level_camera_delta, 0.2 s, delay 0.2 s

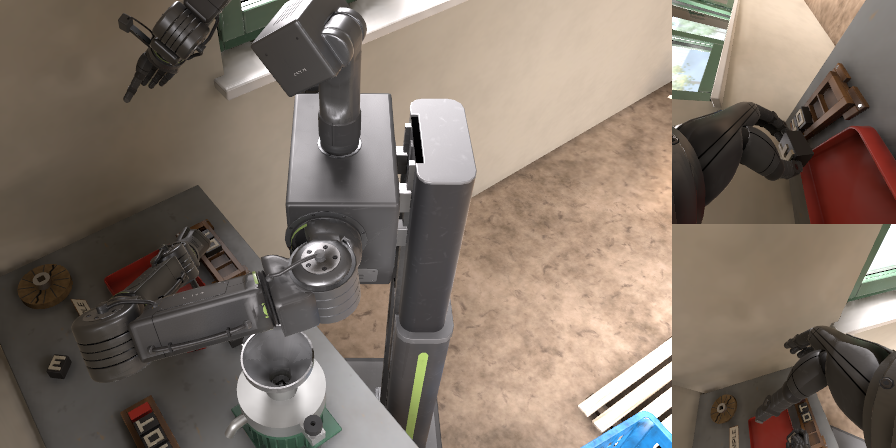R -371 712 983, -62 75 -22, -2 26 96, 81, tips 13 -10 103, 18 89 104, 3 90 105, -11 90 102, -24 88 86. L -321 1078 886, -46 80 38, -53 9 -84, 35, tips 13 -14 104, 20 -62 105, 6 -62 105, -9 -35 47, -18 -35 43. Base. Camera 1170, 0 74 67, 100 0 0

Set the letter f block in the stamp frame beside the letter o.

R500500500500500500500 L549515539502540500486t501481496i499509498m499510497r500500500l500500500 B500500500
